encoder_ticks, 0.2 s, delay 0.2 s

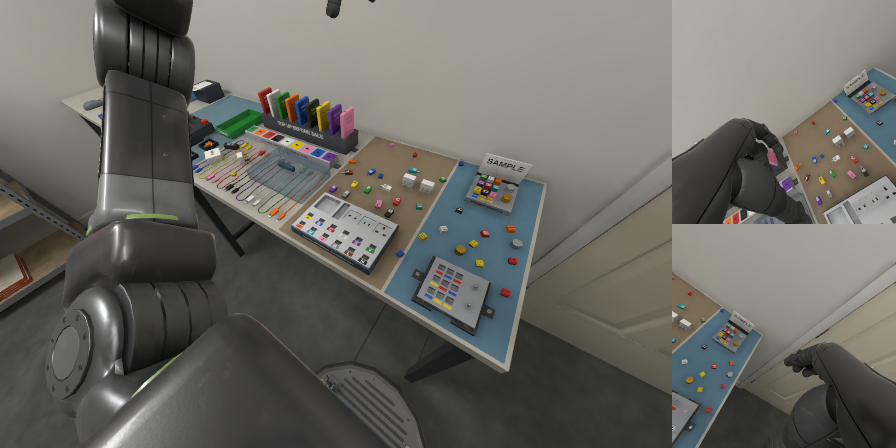R joints 131 31 -64 95 90 -115 63, 418 -128 459, 0 0 -100, 100 0 0, 96, tips 15 -12 123, 21 106 124, 4 106 125, -13 107 122, -28 104 102. L joints 129 48 -64 88 86 -113 38, 458 282 460, -1 0 -100, -100 0 1, 53, tips 15 2 125, 15 -88 122, 6 -44 75, -10 -40 66, -22 -39 60. Torso joints 220. Base. Head 37 46. Camera 112 50 501, 47 42 -77, 60 -80 -7
3538,2404,1324,3127,3068,738,2763,96,15,-12,123,21,106,124,4,106,125,-13,107,122,-28,104,102,3511,2593,1319,3047,3022,768,2484,53,15,2,125,15,-88,122,6,-44,75,-10,-40,66,-22,-39,60,220,0,0,2048,2472,2569

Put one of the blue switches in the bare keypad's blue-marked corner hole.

3539,2403,1324,3125,3068,737,2762,96,15,-12,123,21,106,124,4,106,125,-13,107,122,-28,104,102,3464,2638,1233,3088,3017,872,2501,37,15,-9,118,17,-70,107,6,-43,75,-10,-40,66,-21,-39,60,219,0,0,2048,2472,2569
